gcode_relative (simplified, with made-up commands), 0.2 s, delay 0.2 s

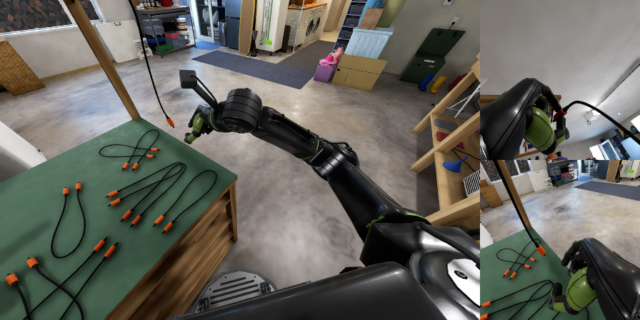R 487 55 206, 12 70 -71, 99 -17 0, 19, tips 17 23 106, 17 71 107, 6 44 75, -10 40 66, -21 39 60. L 560 194 668, 96 -28 0, 0 0 -100, 2, tips 18 -34 106, 18 -57 108, 7 -45 62, -10 -43 56, -22 -42 51. Base. Camera 100 -15 494, 65 -14 -74, -21 -98 0

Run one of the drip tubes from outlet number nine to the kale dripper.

T2 G91 G1 X0.0 Y0.0 Z0.0 A0.0 B0.0 C0.0 S0.5
